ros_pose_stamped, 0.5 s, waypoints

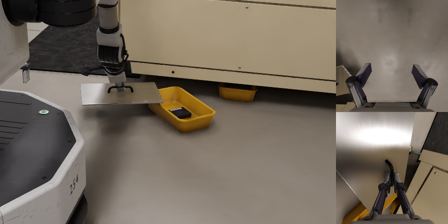R 715 -195 98, 63 2 -77, 74 28 61, 7. L 537 104 158, 0 0 -100, 0 100 0, 96. Camera -715 -532 724, 89 11 -44, 14 -99 5
right_pose: {position: {x: 0.7146, y: -0.1948, z: 0.0976}, orientation: {x: 0.564, y: 0.754, z: 0.209, w: 0.265}}
right_gripper: {position: 0.0067}
left_pose: {position: {x: 0.5375, y: 0.1043, z: 0.1575}, orientation: {x: 0.000, y: -1.000, z: -0.001, w: 0.001}}
left_gripper: {position: 0.0960}

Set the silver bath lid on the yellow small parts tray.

right_pose: {position: {x: 0.7216, y: -0.2873, z: 0.0984}, orientation: {x: 0.762, y: 0.552, z: 0.122, w: 0.315}}
right_gripper: {position: 0.0000}
left_pose: {position: {x: 0.5374, y: 0.1042, z: 0.1575}, orientation: {x: 0.000, y: -1.000, z: -0.001, w: 0.000}}
